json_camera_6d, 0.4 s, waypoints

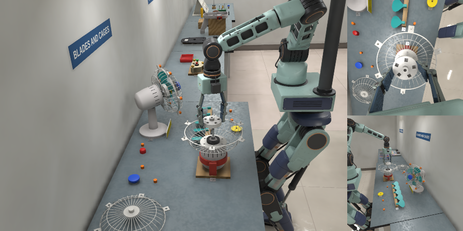R 150 12 1317, 5 88 47, 97 -16 19, 75. Base. Camera 863, -6 -89 -46
{"arm": {"position": [0.150, 0.012, 1.317], "rotation": [-0.245, -0.446, 0.861, 0.968, -0.159, 0.193], "gripper": 0.075}, "base": [0.000, 0.000, 0.000]}

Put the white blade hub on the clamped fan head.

{"arm": {"position": [0.152, 0.020, 1.317], "rotation": [-0.245, -0.441, 0.864, 0.968, -0.162, 0.191], "gripper": 0.065}, "base": [0.000, 0.000, 0.000]}
